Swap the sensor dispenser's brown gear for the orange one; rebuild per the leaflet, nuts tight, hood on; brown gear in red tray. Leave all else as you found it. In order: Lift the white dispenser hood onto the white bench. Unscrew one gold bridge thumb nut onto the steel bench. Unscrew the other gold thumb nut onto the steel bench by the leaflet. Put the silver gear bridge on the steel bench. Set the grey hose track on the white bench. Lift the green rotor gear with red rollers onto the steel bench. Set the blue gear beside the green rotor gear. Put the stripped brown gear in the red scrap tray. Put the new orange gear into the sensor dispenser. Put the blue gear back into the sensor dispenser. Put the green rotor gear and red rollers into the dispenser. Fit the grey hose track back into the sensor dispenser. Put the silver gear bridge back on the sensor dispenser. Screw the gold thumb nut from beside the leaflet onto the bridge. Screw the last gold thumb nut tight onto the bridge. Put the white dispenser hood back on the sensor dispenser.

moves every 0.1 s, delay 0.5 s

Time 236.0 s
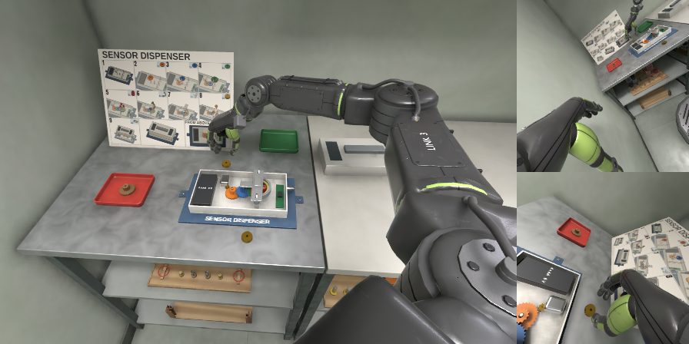C546 R478616386500600499405500532030t514524624i523570625m507569625r490540566l478539559e561556338 L379565215500600501508500400096t515512623i521394624m504394625r487393622l472396602e395574148 E464545

hold
hold
hold
hold
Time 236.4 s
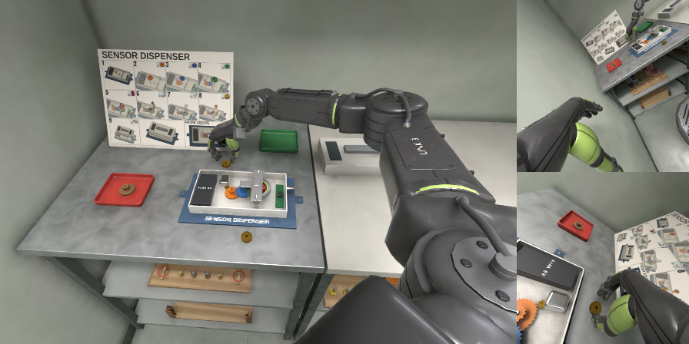C546 R477624387500600500405500532030t514524624i523570625m507569625r490540566l478539559e559559338 L379564215500600501508501400096t515512623i521394624m504394625r487393622l472396602e395574148 E464545

hold
R501499499
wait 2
R502504501
R503510502
R502512501
R501510500500501500500
R500505500
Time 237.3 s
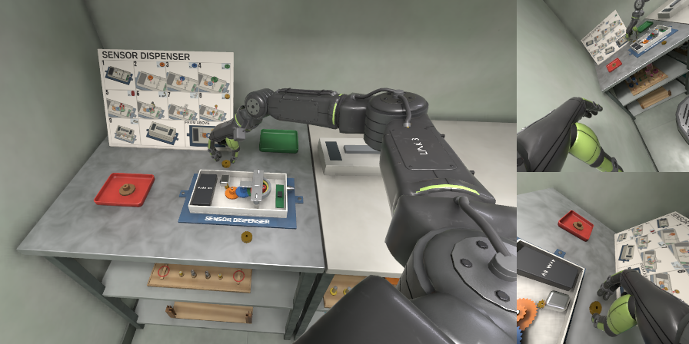C546 R477624387500600500405500532030t514524624i523570625m507569625r490540566l478539559e560559338 L379564215500600501508501400096t515512623i521394624m504394625r487393622l472396602e395574148 E464545

hold
hold
Rt501505500i500496500m500495500
hold
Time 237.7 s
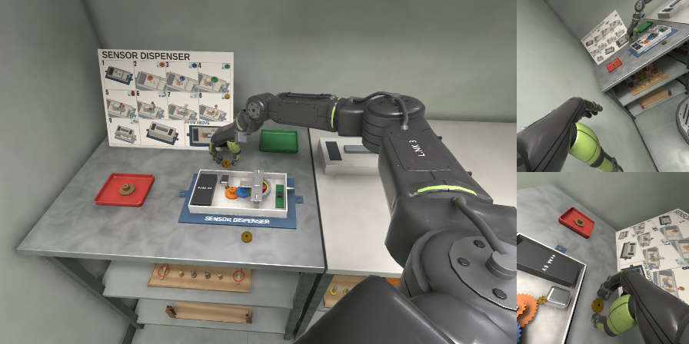C546 R478628387500600500405500532030t514524624i523570625m507569625r490540566l478539559e559560338 L379564215500600501508501400096t515512623i521394624m504394625r487393622l472396602e395574148 E464545

Rt500505500i500496500m500495500
Rt500504500i500496500m500495500
Rt500499500i500496500m499500500
Ri500496500m500500499
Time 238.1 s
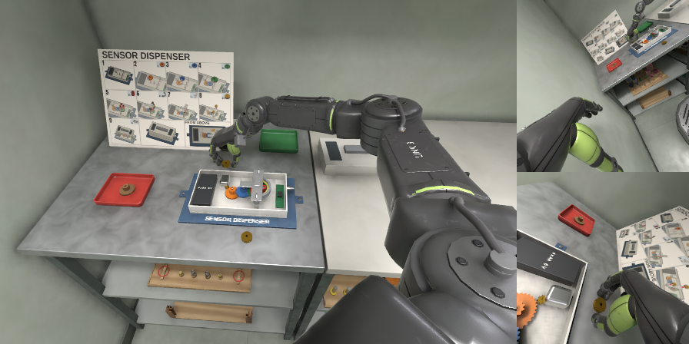C546 R478630387500600500406500533030t514524624i523570625m507569625r490540566l478539559e558561338 L379564215500600501508501400096t515512623i521394624m504394625r487393622l472396602e395574148 E464545

Rt500505499i500500499m500497499
Rt501510498i500499499m500495499r500500498l501500499
R501498500t501508499i500501500m500497500r500500497l501500497
R501495499t500506499i500499500m500497499r500500497
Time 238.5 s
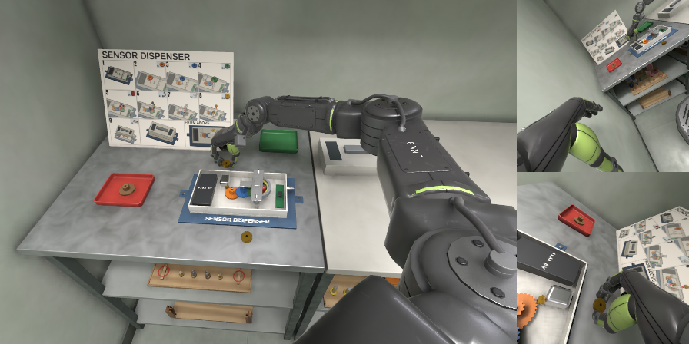C546 R478629387500600500406500533021t515528625i523564625m507564626r490540566l478539559e558561338 L379564215500600501508501400096t515512623i521394624m504394625r487393622l472396602e395574148 E464545

R501490499i500497500m500496499r500500497l500500498
R501477500m500495498l500501498e502487502
R501464500500498500500r500501498
R504456497500492500500t500506498
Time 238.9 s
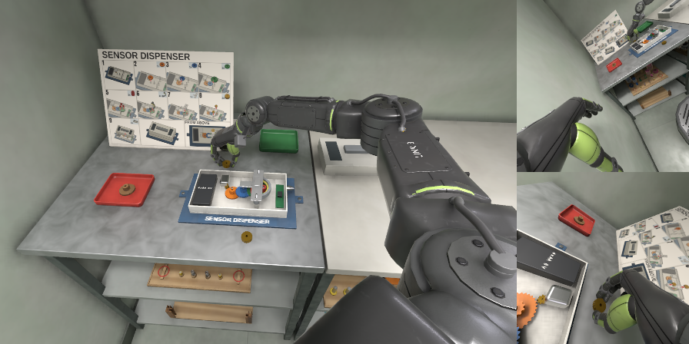C546 R478630387500600500406500533020t515529625i524564625m506564626r490540565l479539558e558561338 L379564215500600501508501400096t515512623i521394624m504394625r487393622l472396602e395574148 E464545

R507456494500484500500t500507498i499498499r500501498l500500499
R510469492500474499500
R512486490500467499500t500508498r499501498l500501499
R513497489500463500500m499495498l500501499e488503502
